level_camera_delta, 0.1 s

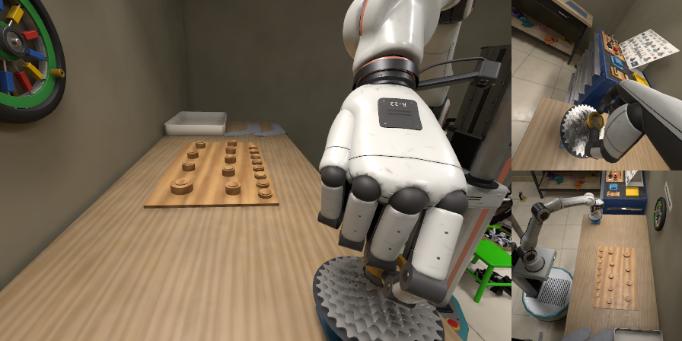R 146 195 195, 0 100 0, -26 0 -97, 22, tips 24 37 155, 24 97 156, 9 64 89, -15 60 79, -31 60 72. Base. Camera 319, 1 39 92, 100 -3 0

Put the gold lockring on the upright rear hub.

R500501500500500500485t501505499i500496499m500500500r500500500l501500500
